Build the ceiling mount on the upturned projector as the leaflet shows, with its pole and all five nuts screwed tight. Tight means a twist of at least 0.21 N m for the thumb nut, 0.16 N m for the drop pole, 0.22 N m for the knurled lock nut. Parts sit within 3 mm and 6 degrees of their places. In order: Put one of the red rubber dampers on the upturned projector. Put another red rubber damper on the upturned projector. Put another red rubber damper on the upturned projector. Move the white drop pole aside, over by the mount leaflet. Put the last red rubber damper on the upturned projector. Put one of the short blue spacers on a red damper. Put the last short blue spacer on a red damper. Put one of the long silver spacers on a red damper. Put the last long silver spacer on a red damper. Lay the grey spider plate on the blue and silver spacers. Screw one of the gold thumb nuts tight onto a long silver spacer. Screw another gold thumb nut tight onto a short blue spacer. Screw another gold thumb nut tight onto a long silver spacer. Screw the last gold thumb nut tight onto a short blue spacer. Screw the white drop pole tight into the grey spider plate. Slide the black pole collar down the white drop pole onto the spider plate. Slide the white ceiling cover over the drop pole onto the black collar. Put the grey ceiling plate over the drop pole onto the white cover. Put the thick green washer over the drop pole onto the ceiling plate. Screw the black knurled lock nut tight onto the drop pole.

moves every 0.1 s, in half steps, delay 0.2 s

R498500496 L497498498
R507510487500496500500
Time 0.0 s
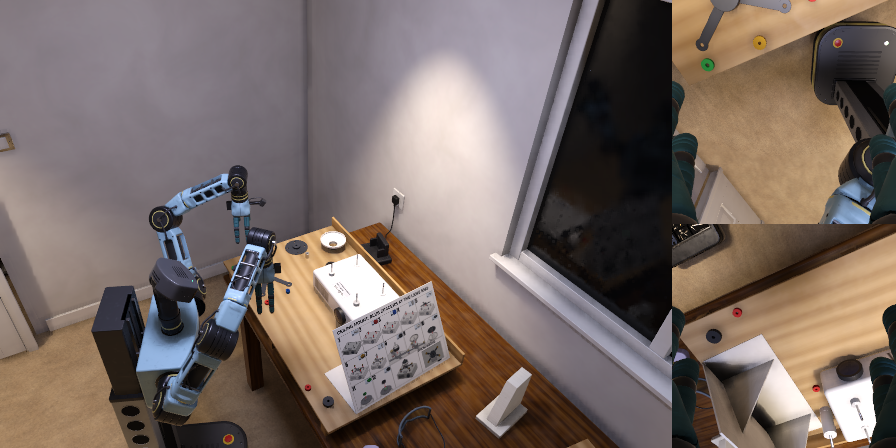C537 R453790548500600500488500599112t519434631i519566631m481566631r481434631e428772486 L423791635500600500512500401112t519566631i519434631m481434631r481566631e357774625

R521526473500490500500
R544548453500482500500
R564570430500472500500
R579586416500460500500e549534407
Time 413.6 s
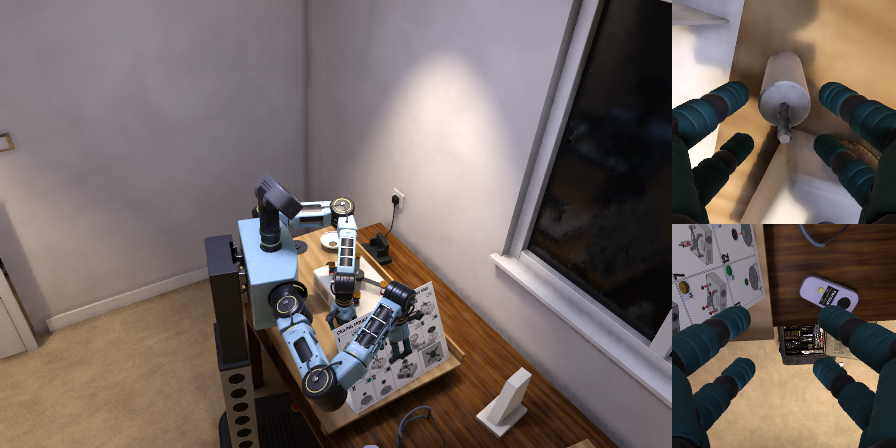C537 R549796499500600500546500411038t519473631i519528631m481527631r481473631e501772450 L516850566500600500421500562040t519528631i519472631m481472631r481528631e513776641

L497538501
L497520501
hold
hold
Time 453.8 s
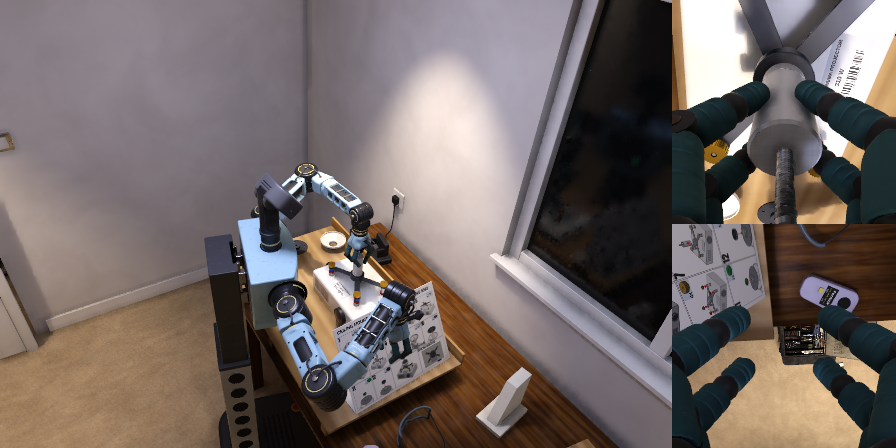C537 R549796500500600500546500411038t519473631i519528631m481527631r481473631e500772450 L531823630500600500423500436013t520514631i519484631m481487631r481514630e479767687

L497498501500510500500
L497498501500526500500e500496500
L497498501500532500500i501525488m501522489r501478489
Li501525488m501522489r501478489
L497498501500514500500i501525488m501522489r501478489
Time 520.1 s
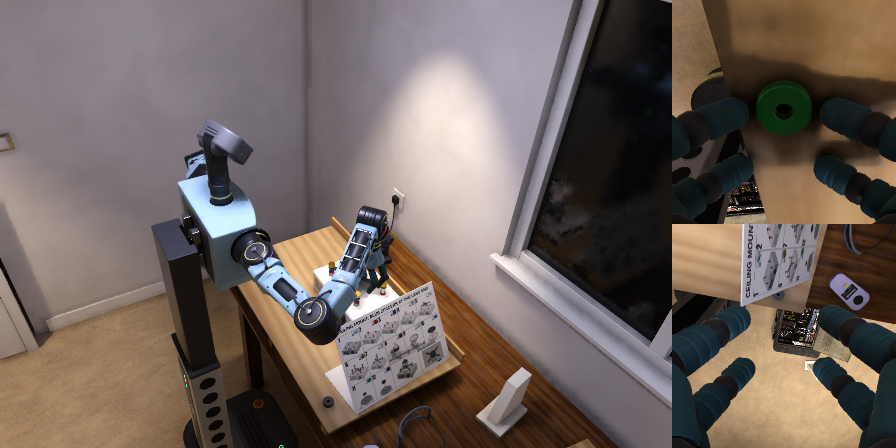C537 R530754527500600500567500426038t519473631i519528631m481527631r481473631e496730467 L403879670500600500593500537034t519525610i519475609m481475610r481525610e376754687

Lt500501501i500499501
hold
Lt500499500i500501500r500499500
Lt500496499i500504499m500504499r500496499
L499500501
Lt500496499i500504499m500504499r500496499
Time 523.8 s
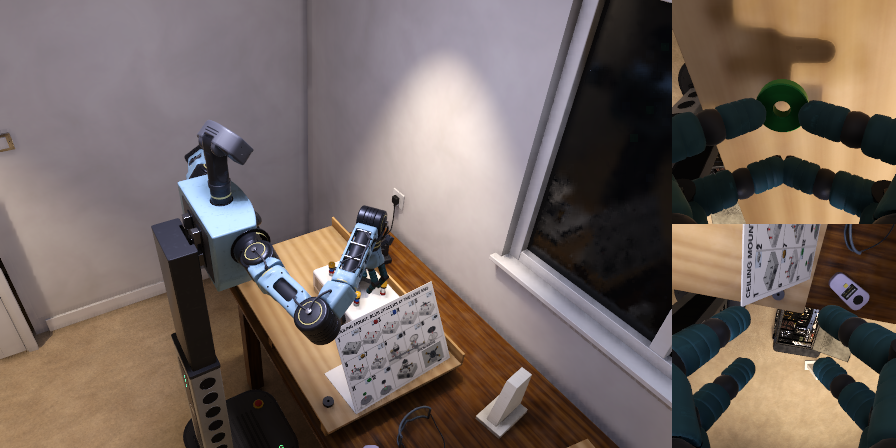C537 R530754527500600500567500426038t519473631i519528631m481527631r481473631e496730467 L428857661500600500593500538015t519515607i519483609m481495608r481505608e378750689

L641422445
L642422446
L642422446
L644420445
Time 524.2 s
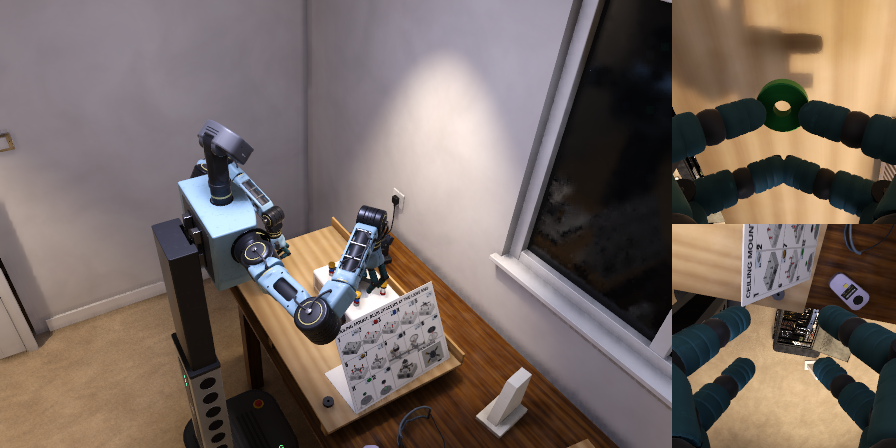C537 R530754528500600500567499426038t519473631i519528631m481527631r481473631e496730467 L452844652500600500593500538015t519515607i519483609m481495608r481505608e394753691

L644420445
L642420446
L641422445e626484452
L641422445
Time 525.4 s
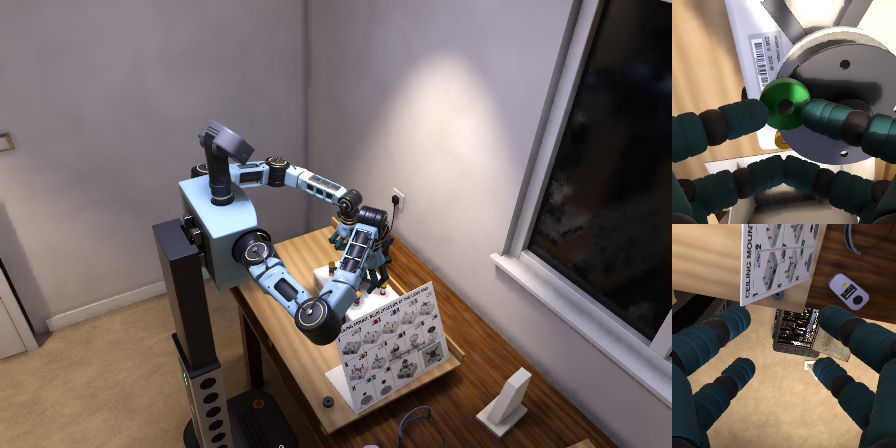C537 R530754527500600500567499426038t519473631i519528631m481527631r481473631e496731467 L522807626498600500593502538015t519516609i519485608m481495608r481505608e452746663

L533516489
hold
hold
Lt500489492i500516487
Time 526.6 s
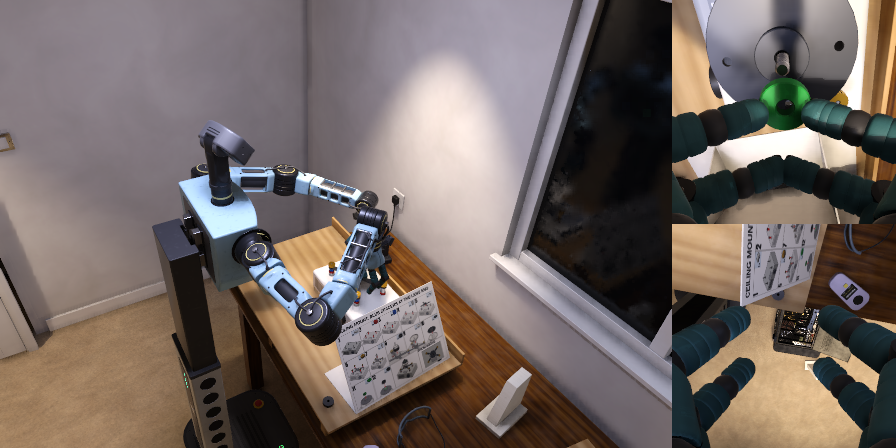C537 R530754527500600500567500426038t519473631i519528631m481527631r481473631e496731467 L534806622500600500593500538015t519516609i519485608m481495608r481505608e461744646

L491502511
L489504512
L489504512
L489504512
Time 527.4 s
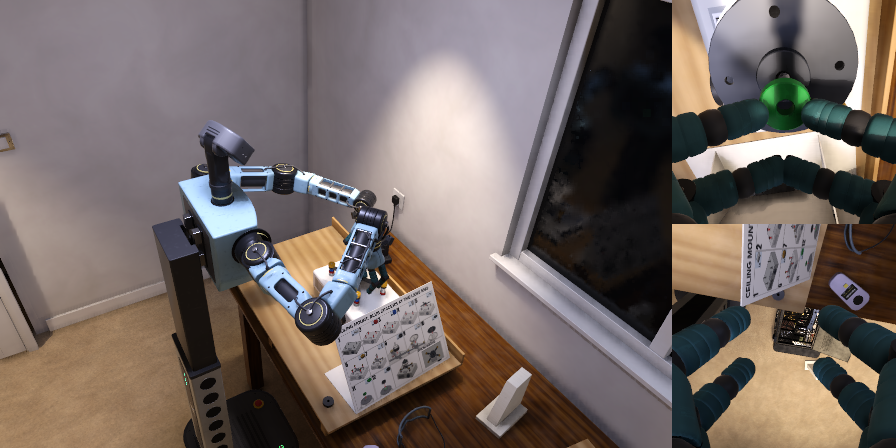C537 R530754527500600500567500426038t519473631i519528631m481527631r481473631e496731467 L533807625500600500593500538015t519516609i519485608m481495608r481505608e460745649

L494512502
L496514501
L496514501
L496512501
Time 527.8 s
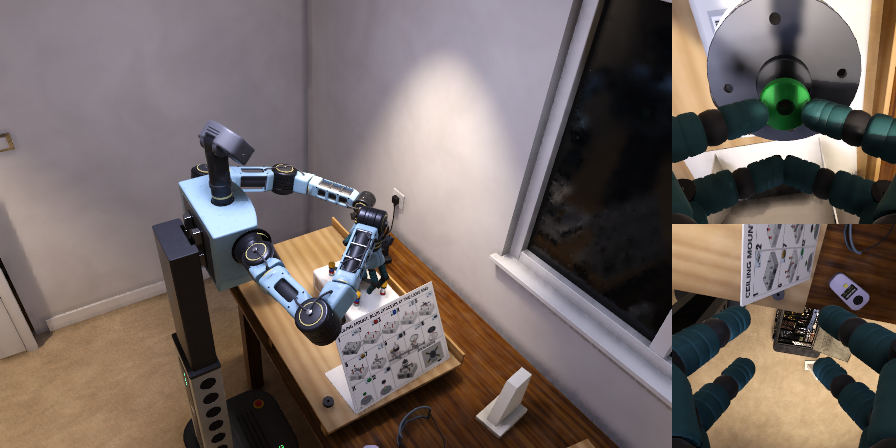C537 R530754527500600500567500426038t519473631i519528631m481527631r481473631e496731467 L532809625500600500593500538015t519516609i519485608m481495608r481505608e459746649

L496512501
L496512501
L497512500
L497512500
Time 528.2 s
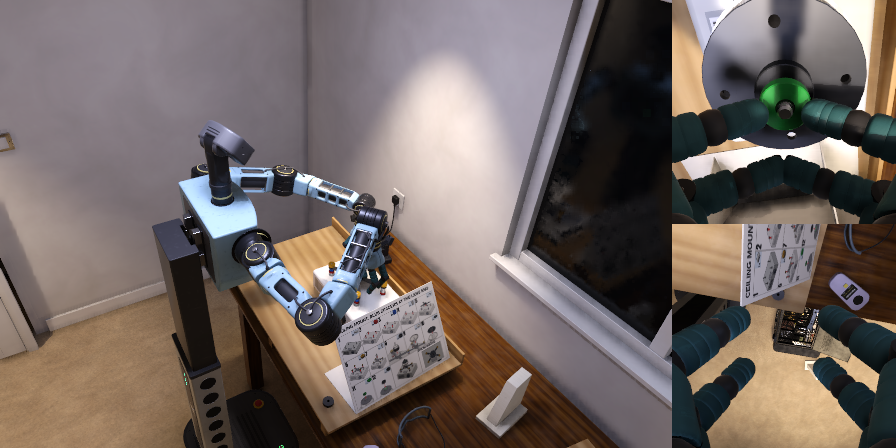C537 R530754527500600500567500426038t519473631i519528631m481527631r481473631e496731467 L532812625499600500593501538015t519516609i519485608m481495608r481505608e459747649

L497512500
L496512501
L496510501
hold
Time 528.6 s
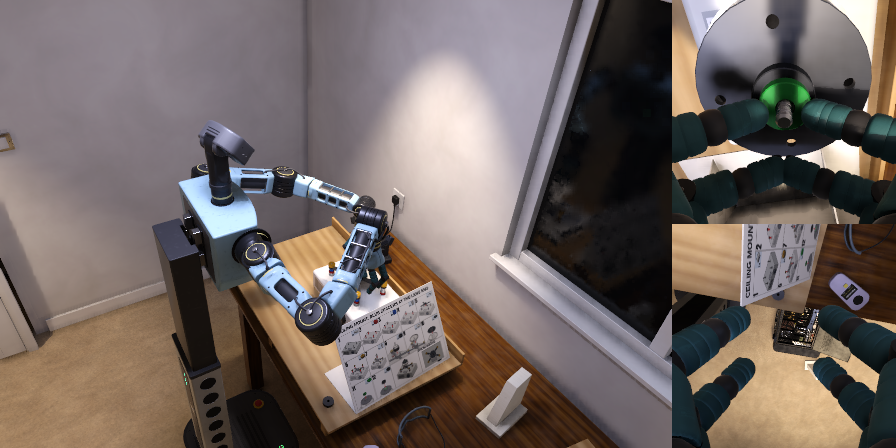C537 R530754527500600500567500426038t519473631i519528631m481527631r481473631e496731467 L532814625500600500593500538015t519516609i519485608m481495608r481505608e459748648

L496498501
hold
hold
hold
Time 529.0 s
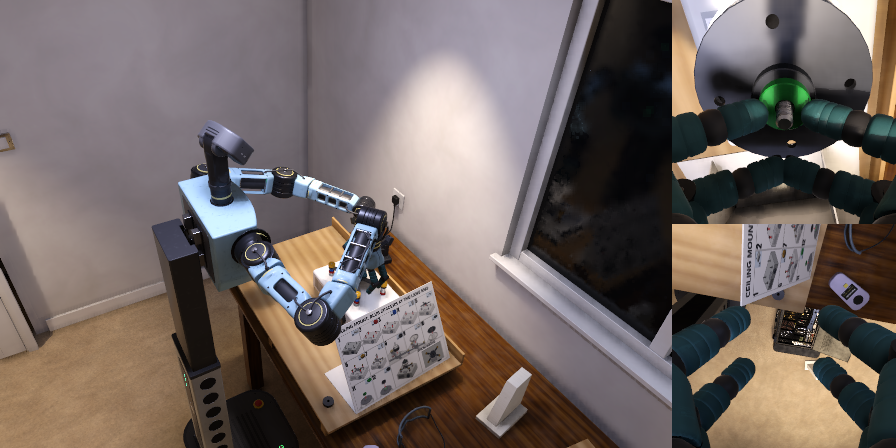C537 R530754527500600500567500426038t519473631i519528631m481527631r481473631e496730467 L532814625500600500593500538015t519516609i519484608m481495608r481505608e460748647

hold
hold
R497512476500490500500t500495500i500504500m500505500r500496500 Lt500491493i500513490m500512489r500488489
R500528449500478500500i500505500r500495500 L496496501501498499500t500496498i500505497m500505497r500495497
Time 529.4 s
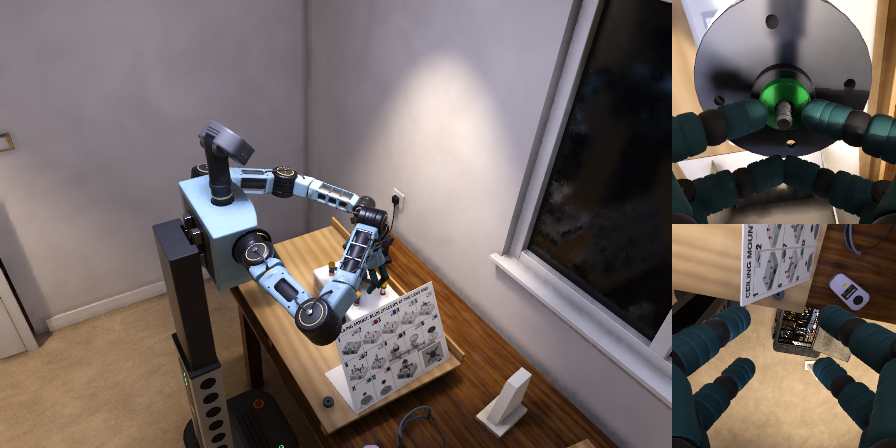C537 R530754527500600500567500426038t519473631i519528631m481527631r481473631e496731467 L532814625500600500593500538015t519516609i519484608m481495608r481505608e459748648

R501550414500460500500 L496496501501500499500t500501500i500499500m500499500r500501500
R498570389500444500500t500498500 L494492500t500503500i500497500m500497500r500503500
R493588378500430500500 L493472501t500506500i500495500m500495499r500505499
R487602377500420500500m500501500 L484448506t500510503i500490503m500484501r500516501
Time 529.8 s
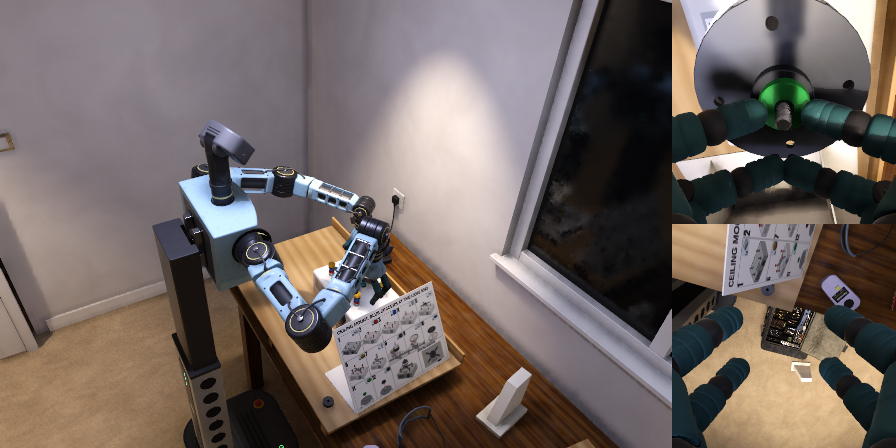C537 R531760519500600500577500436047t519468631i519532631m481531631r481469631e490733463 L532814625500600501592500538016t519516608i519484608m481493609r481506609e459748648

R477612387499410499500 L459428526t500507501i500493501m500483501r500517501
R468622400499404499500 L426420547i500495501
R455630419499400499500 L397420568
R446638436499398499500 L376426578499500501500m500497500r500503500
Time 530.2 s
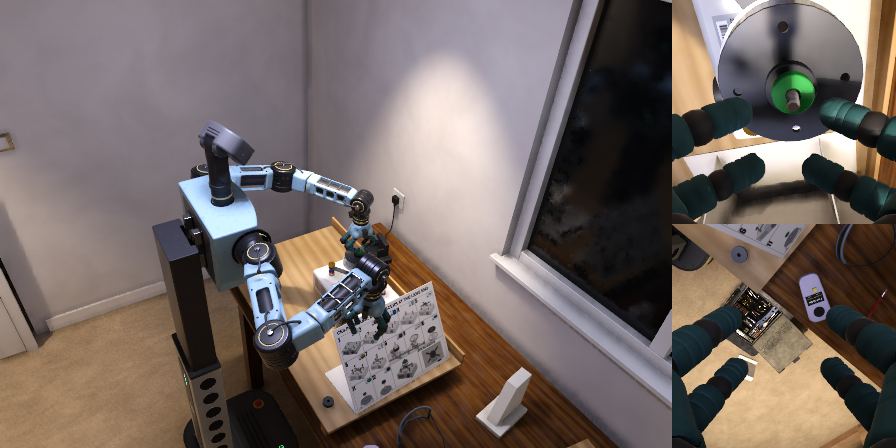C537 R530777499499600501597501476048t519468631i519532631m481532631r481468631e471739456 L529806627501600501593499538033t519525610i519476610m481479610r481521610e458745653

R436642458499396499500e418494498 L368430583
R429646475499394499500e431494500 L365432583
R425646491499394499500e450490501 L366434581
R422646505499394499500e472488501 L368434583
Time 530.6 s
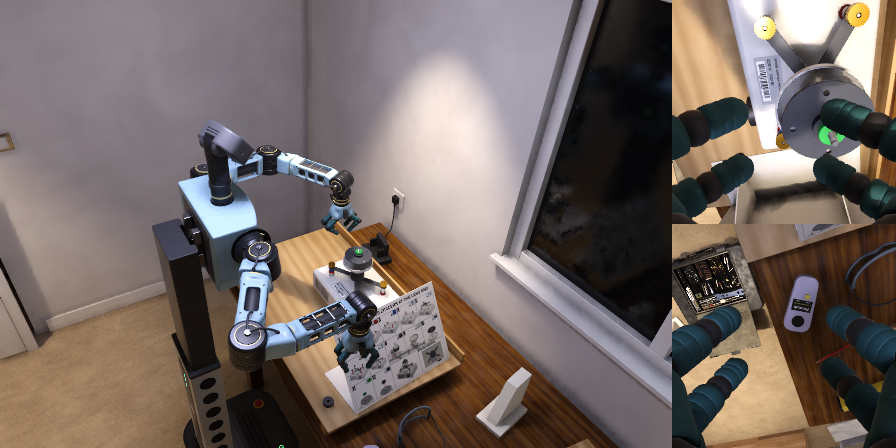C537 R521799489499600500595501532048t519468631i519532631m481532631r481468631e455739454 L511794639502600501593498538034t519525610i519475610m481475610r481525610e444740673

R421644517501398499500e494486500 L368434583498500504500
R425642527501402499500 L366434584
R431640537500408500500e581478498 L366434584
R440638550500414500500e641478505 L366434584
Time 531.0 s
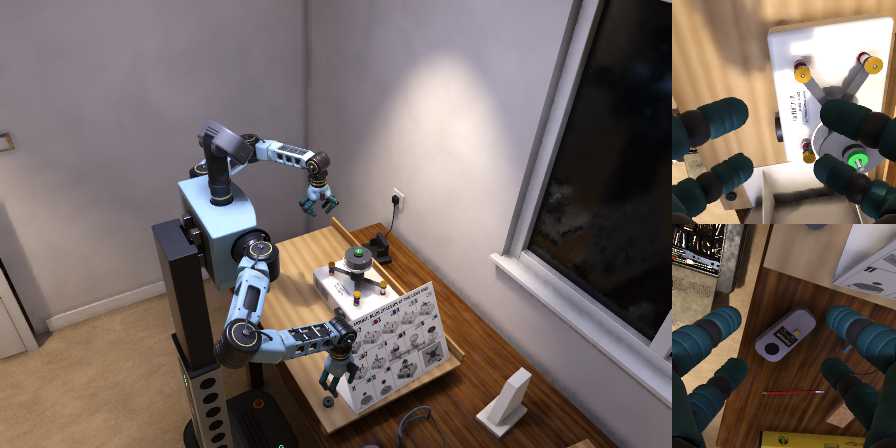C537 R510824489500600500561500579049t519468631i519532631m481532631r481468631e449737454 L490783652502600501593498538034t519525610i519475610m481475610r481525610e424737687

R453634568500422500500e692490527 L368434583
R465624582501432501500e709520555 L369434582
R478600584503452500500e677538567 L369434582
R487572576503472500500 L368434583
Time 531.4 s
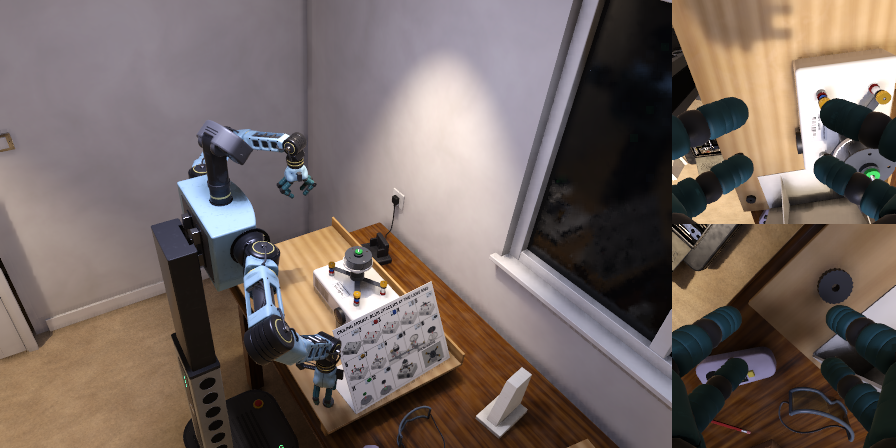C537 R501847498500600499518501598049t519468631i519532631m481532631r481468631e468734455 L469772666502600500593498538034t519525610i519475610m481475610r481525610e401733693

R494542553503488500500 L368436580
R496518528 L372438576
L390448563
R499500501 L416458548
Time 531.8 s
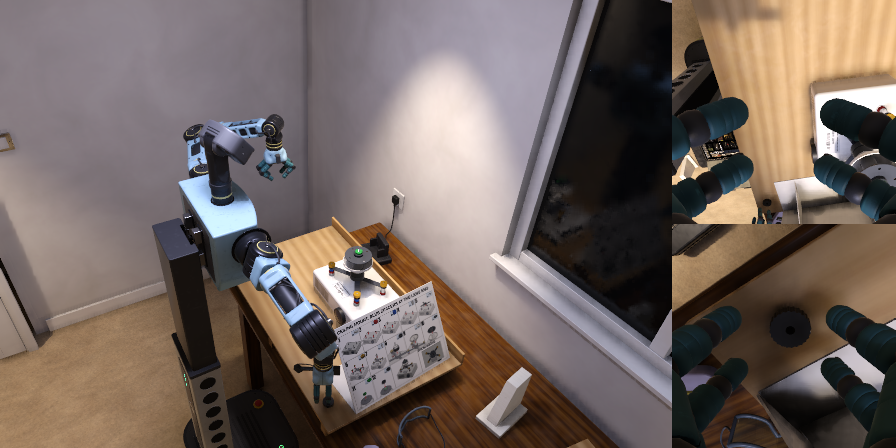C537 R500858509500600500501500600048t519468631i519532631m481532631r481468631e493740465 L449762679502600500593498538034t519525610i519475610m481475610r481525610e378731691

L449474530
hold
hold
hold
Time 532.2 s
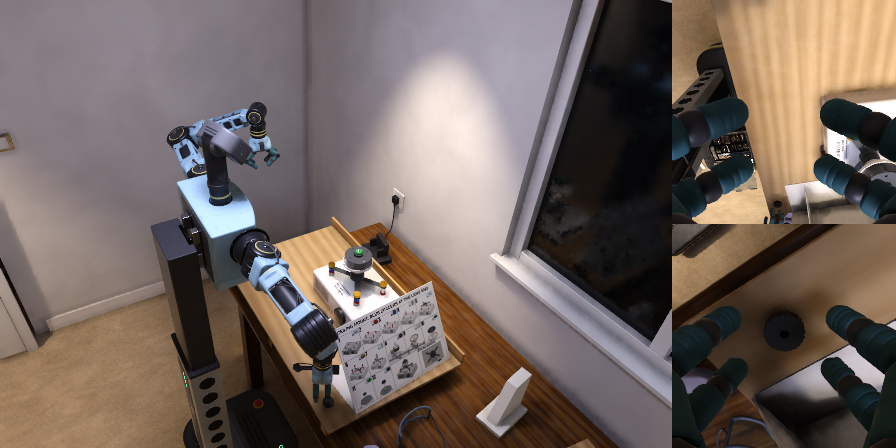C537 R499859510500600500501500600049t519468631i519532631m481532631r481468631e494741466 L436755687501600500593499538034t519525610i519475610m481475610r481525610e365731686

hold
hold
hold
hold
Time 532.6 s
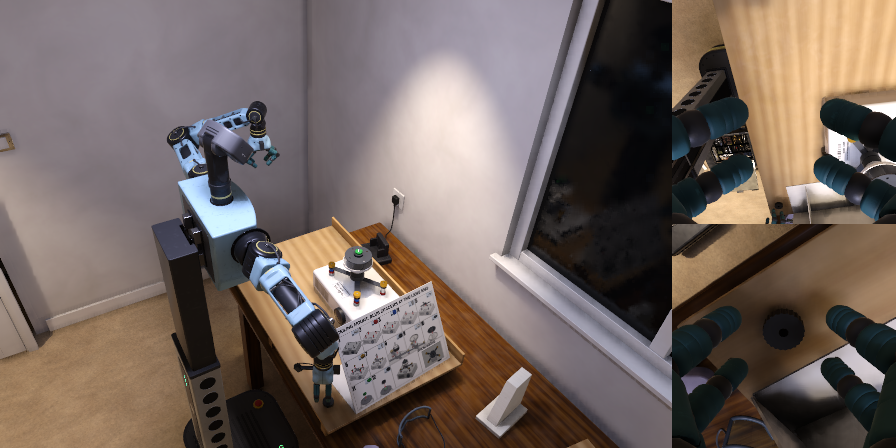C537 R500859510500600500501500600049t519468631i519532631m481532631r481468631e494741466 L435755687500600500593500538034t519525610i519475610m481475610r481525610e365731686

R497500497 L499498499
hold
hold
R499500499
hold
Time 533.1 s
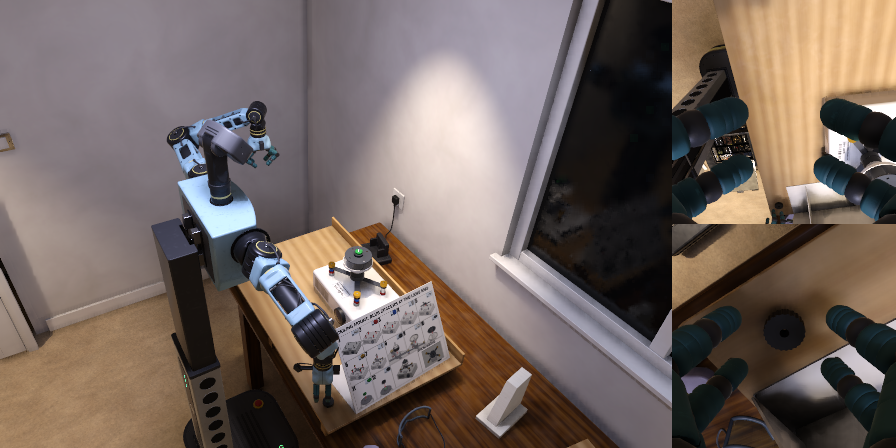C537 R499859509500600500501500600049t519468631i519532631m481532631r481468631e494741466 L435755687500600500593500538034t519525610i519475610m481475610r481525610e365731686

hold
R500516500
R500534500e519520518
R500552500e527536527
R500562500e527544530
R499560501
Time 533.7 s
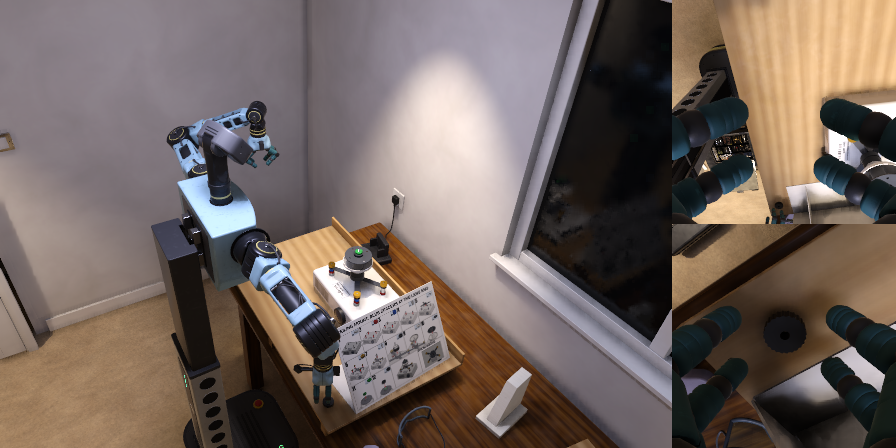C537 R500861509500600500501500600048t519468631i519532631m481532631r481468631e496742468 L435755687500600500593500538034t519525610i519475610m481475610r481525610e365731686

R497552500
R497532500
R497516500
hold
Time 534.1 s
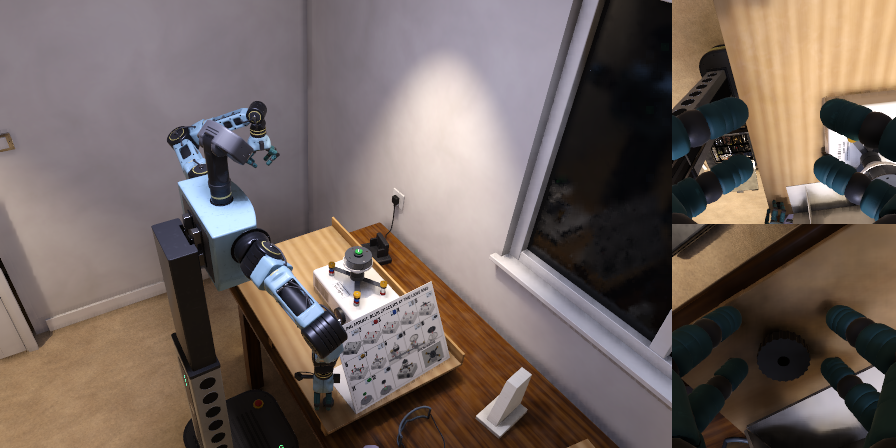C537 R500871510500600500501500600049t519468631i519532631m481532631r481468631e500749472 L435755687500600500593500538034t519525610i519475610m481475610r481525610e365731686

hold
R499500499
hold
Rt500512500i500488500m500488500r500512500
hold
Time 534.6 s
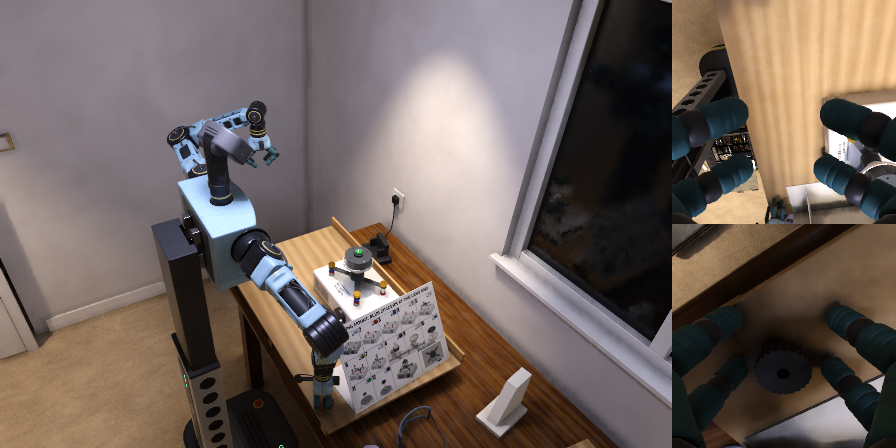C537 R500873510500600500501500600049t519468631i519532631m481532631r481468631e501750473 L435755687500600500593500538034t519525610i519475610m481475610r481525610e365731686

Rt500512500i500488500m500488500r500512500
Rt500501499i500497499m500497499r500504499
Rt500504497i500491496m500488496r500512496
Rt500509495i500484493m500479492r500521492
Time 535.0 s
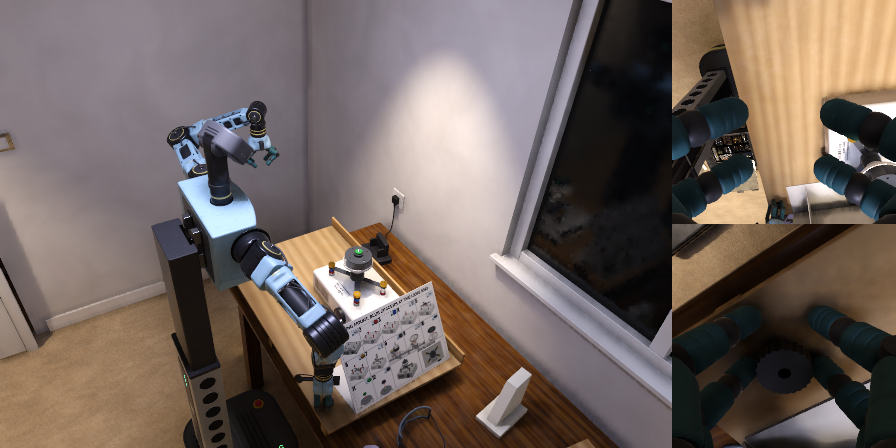C537 R500873510500600500501500600024t519480631i519521631m481525632r481475632e501750473 L435755687500600500593500538034t519525610i519475610m481475610r481525610e365731686

Rt500513494i500480491m500473489r500526489
Rt500510496r500526489
Rt500504499i500493497r500526489
Ri500498499
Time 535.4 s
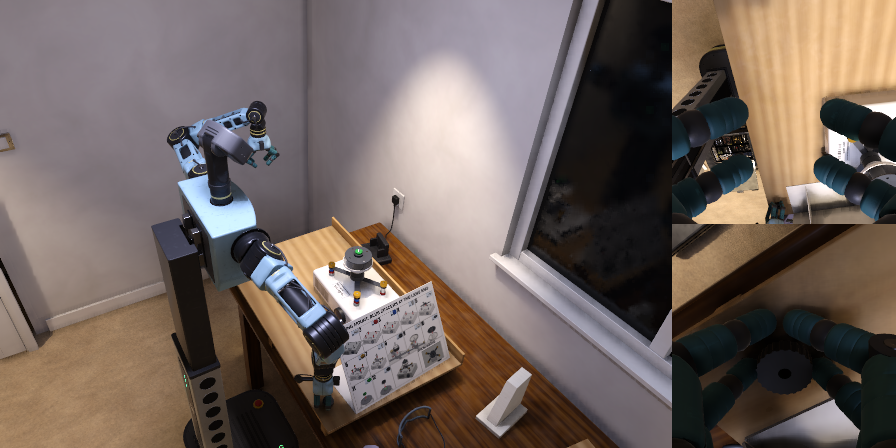C537 R500873510500600500501500600000t519490626i519505624m481524631r481476631e501750473 L435755687500600500593500538034t519525610i519475610m481475610r481525610e365731686

Rt500501500i500498500r500525490
Ri500499500m500475491
Rt500501500i500499500m500476491r500523491
Rt500499500i500499500m500477491
Ri500501500m500478492r500522492
Rt500499500r500521492
Rr500522492
Rt500501500i500499499m500477491r500523491
Rt500502500i500498499m500476491r500524491
Ri500497499m500475490r500524490
hold
Ri500499500m500476491r500523491
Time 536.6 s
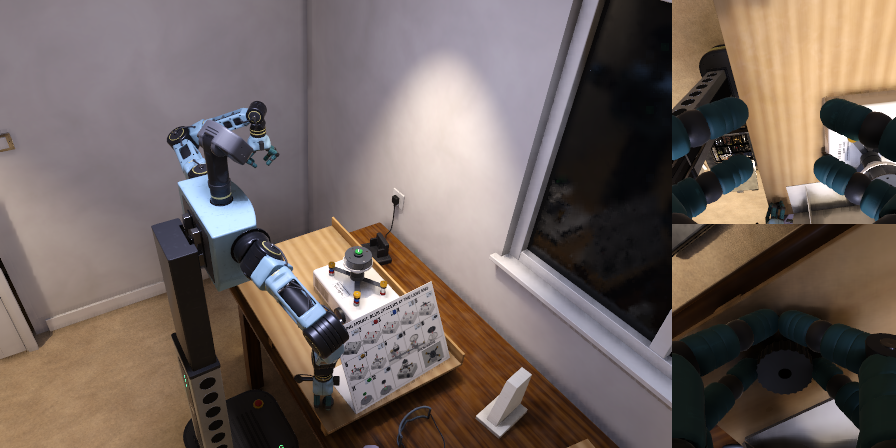C537 R500873510500600500501500600000t519490627i519504624m481524631r481476631e501750473 L435755687500600500593500538034t519525610i519475610m481475610r481525610e365731686

Rt500499500i500501500m500478492r500522492
Ri500502501m500479493r500521493
Rt500499500i500502501m500480493r500520493
Rm500479493
Rt500501500i500499500m500478492r500522492
Ri500498499m500477492r500523492
Rm500477491r500523491
hold
Ri500500499m500478492r500521492
Rt500499500i500501500m500479492
Ri500501501m500480493r500520493
Ri500501501
Rt500501500i500499500m500478492r500522492
Ri500498499m500477492r500523492
Rt500501499m500477491r500523491
Rm500477492
Rt500499500i500500499m500479492r500521492
Ri500499500m500478492r500522492
Rt500501500i500498499m500476491r500524491
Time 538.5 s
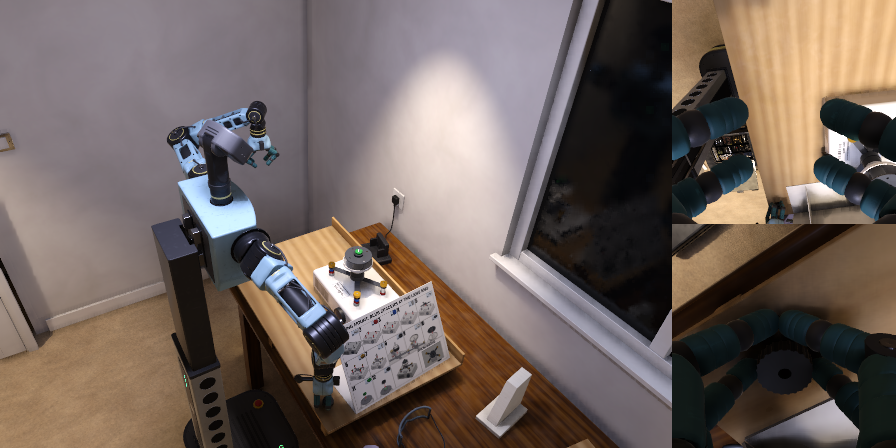C537 R500873510500600500501500600000t519489627i519505624m481524631r481476631e501750473 L435755687500600500593500538034t519525610i519475610m481475610r481525610e365731686

Rt500502499i500497499m500475490r500525490
Ri500498499
Rm500476491r500524491
Rt500501500i500499500
hold
Rr500523491
Ri500499499m500477491
Rt500499500i500500499m500478492r500522492
Ri500501500
Rm500479492r500521492
Rt500501500i500499500m500477491r500523491
Rt500502499i500498499m500476490r500524490
Ri500497499m500475490r500525490
Ri500498499m500476491
Rt500501500r500524491
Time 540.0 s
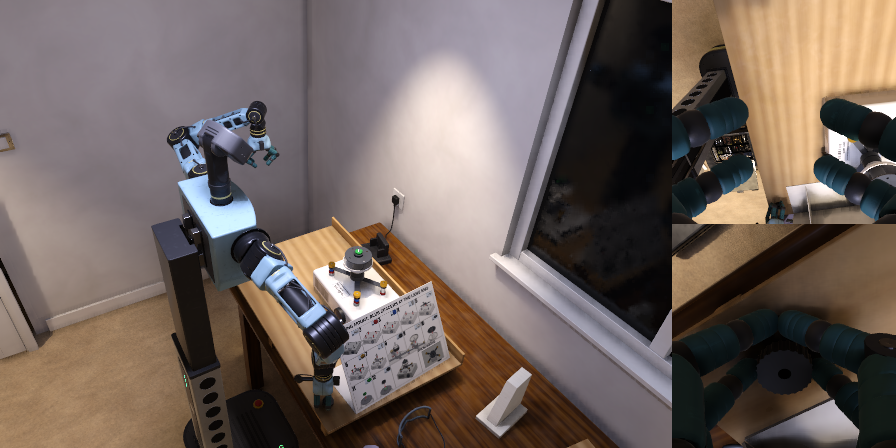C537 R500873510500600500501500600000t519490626i519504624m481524631r481476631e501750473 L435755687500600500593500538034t519525610i519475610m481475610r481525610e365731686

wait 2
R497472503500498500500i500499500
R494446511500492500500i500499500m500477492r500523491
R476424543500480500500t500501500i500501500m500478492
R459418577500466500500t500499500r500522492
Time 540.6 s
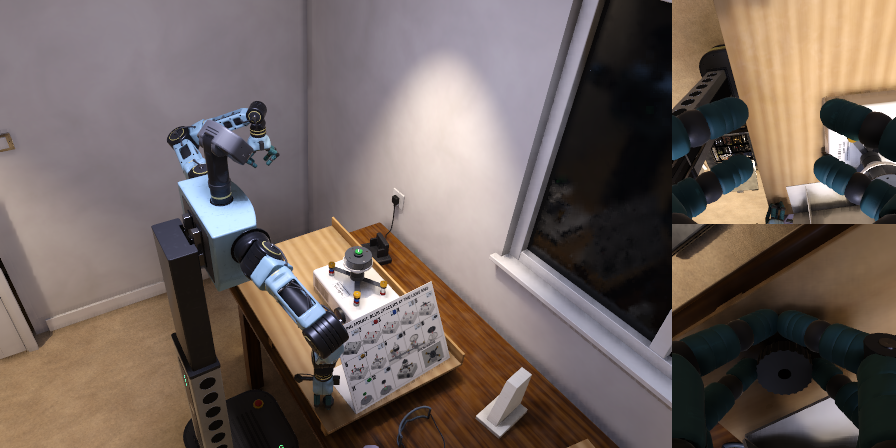C537 R500871510500600500500500600000t519490626i519504624m481524631r481476631e501750473 L435755687500600500593500538034t519525610i519475610m481475610r481525610e365731686

R443420610500452500500
R436424629500444500500m500479492r500521492
R431428639500438500500t500501500i500499500m500477492r500523492
R429430640500432500500t500502499i500497499m500476491r500525490e563546583 L499500499
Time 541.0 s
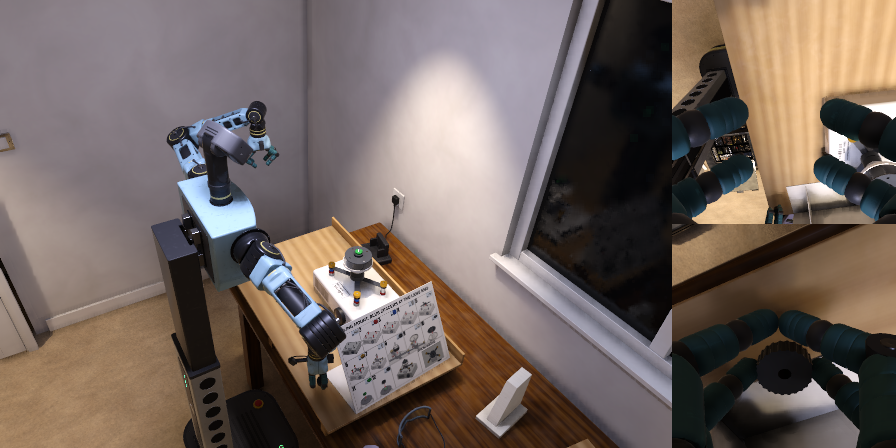C537 R493858522500600500481500598000t519489626i519505624m481524631r481476631e499746471 L435755687500600500593500538034t519525610i519475610m481475610r481525610e365731686

R429430640501428499500t500503499m500475490e570548606
R432430641501426499500t500502499
R441428641500422500500t500501500m500476491r500524491
R453424643500420500500i500499500m500477491r500523491
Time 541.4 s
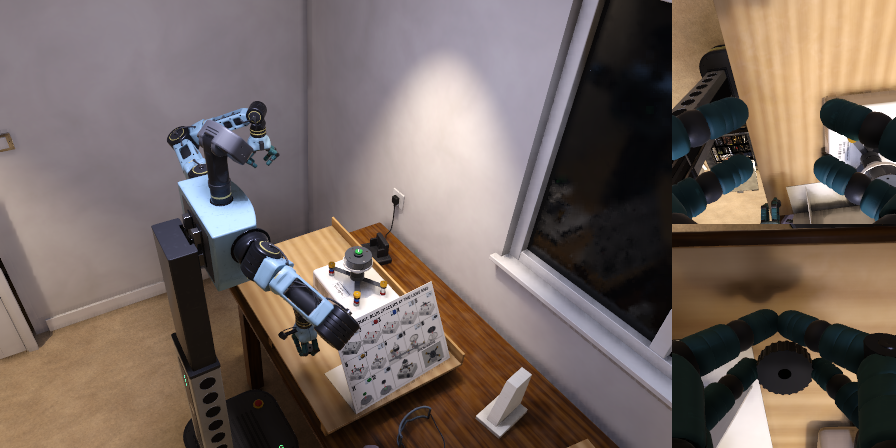C537 R482847545500600500446500584000t519490626i519504624m481524631r481476631e508753482 L435755687500600500593500538034t519525610i519475610m481475610r481525610e365731686

R473422644500420500500i500499500m500477492
R492418644500418500500t500500499i500501500m500478492r500522492
R513416641500418500500t500499500
R536414637501418501500i500501500m500479492r500521492
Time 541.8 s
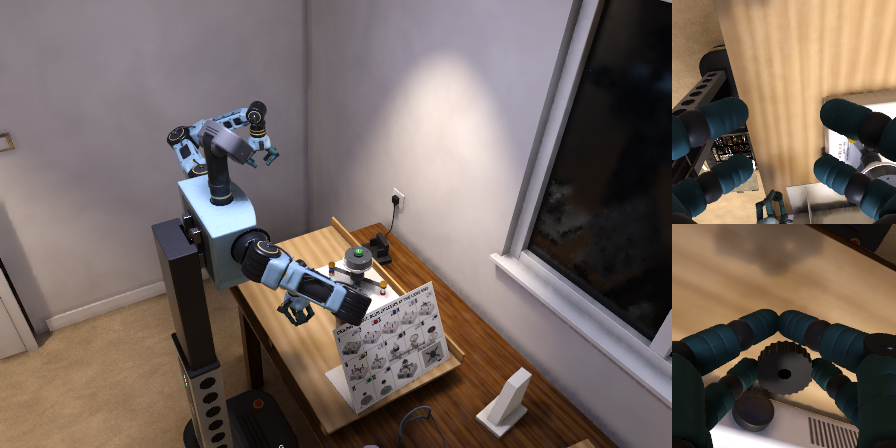C537 R476835569501600500415501553000t519490626i519504625m481524631r481476631e518758507 L435755688500600500593500538034t519525610i519475610m481475610r481525610e365731686

R558416628501418501500t500501500i500499499m500477491r500523491
R579418619501418501500t500502500i500497499m500476491r500524491
R597420609501420501500r500525491
R612422599501422501500t500502499r500525490e503442546
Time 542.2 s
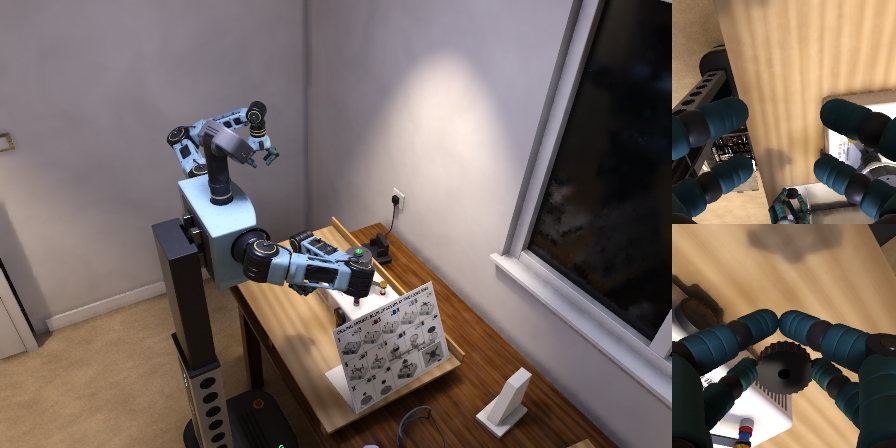C537 R482821591500600499400501510000t519490626i519505624m481524630r481476631e522751527 L435755688500600500593500538034t519525610i519475610m481475610r481525610e365731686

R621426591501426499500t500501500i500499500r500523491e500448540
R625428587501428499500t500499500i500501500m500478492r500522492e496456544
R628430581501430499500m500479492r500521492e493464544
R630430580501434499500t500499500i500502501m500480493r500520493e487470557
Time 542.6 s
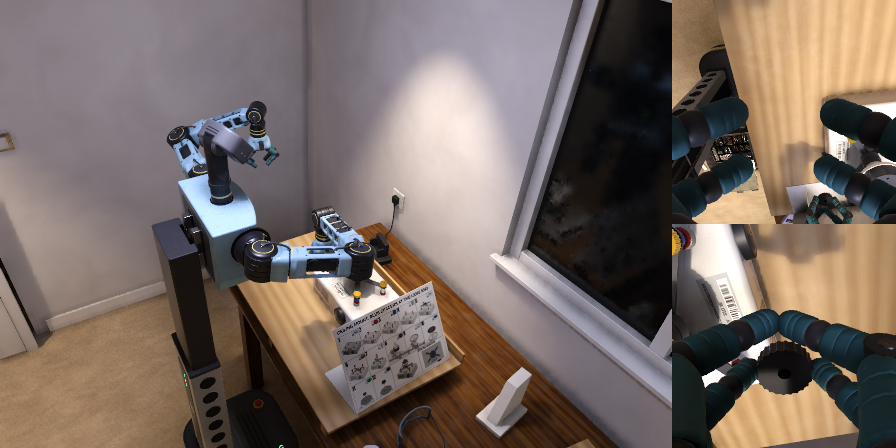C537 R500809608500600499406499467000t519490627i519504624m481524630r481476631e523742535 L435755688500600500593500538034t519525610i519475610m481475610r481525610e365730686

R629434578503440497500i500501500e482472564 Le504502502
R622444574503448497500t500501500i500499500m500477492r500523492e476478575
R596476557503460497500t500502499i500497499m500477491r500524491
R564506536503472497500m500476491
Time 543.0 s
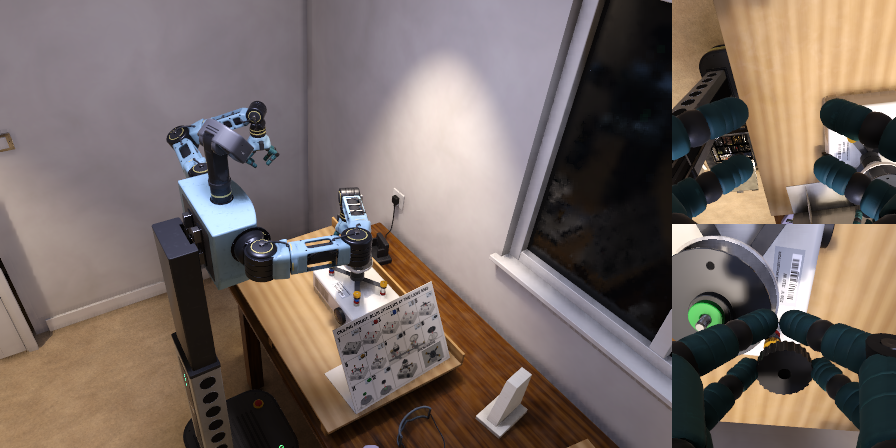C537 R521798622499600499424499435000t519489627i519505625m481524631r481476631e521737544 L435755688500600500593500538034t519525610i519475610m481475610r481525610e364730685

R536520516i500498499m500477491r500523491
Rt500501500i500499500m500477492
R506508498500498497500t500500501i500500499m500478492r500522492
Ri500500499
